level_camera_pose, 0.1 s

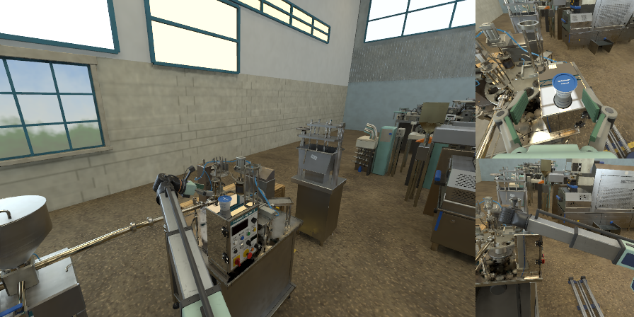R -153 446 935, 77 38 52, 56 -1 -83, 92. Base. Camera 1752, 0 29 96, 100 0 0
R462611484577538552556499417092 B500500500

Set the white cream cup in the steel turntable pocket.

R472614486584523549551499414092
